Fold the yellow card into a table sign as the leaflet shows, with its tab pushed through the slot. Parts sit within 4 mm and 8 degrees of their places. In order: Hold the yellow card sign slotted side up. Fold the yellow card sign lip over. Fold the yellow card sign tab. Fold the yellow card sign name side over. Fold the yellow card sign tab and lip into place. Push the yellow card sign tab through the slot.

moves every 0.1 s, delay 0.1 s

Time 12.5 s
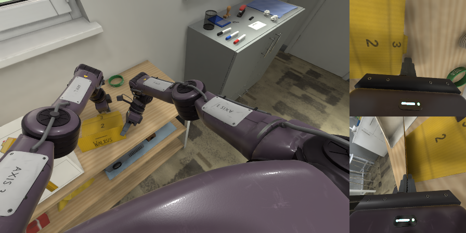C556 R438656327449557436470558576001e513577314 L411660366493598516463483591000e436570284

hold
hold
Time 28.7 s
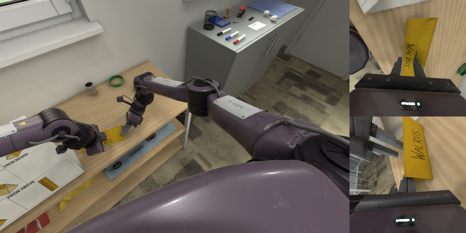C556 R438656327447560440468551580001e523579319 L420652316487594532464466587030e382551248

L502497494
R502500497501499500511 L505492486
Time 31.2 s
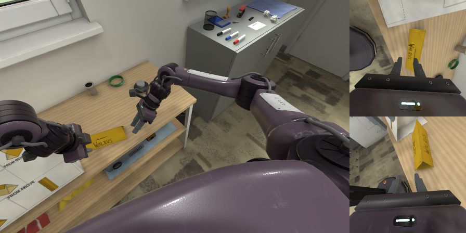C556 R455641327442569456463525589036e562580324 L420629303487594531464466587030e377540234

hold
hold
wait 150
done
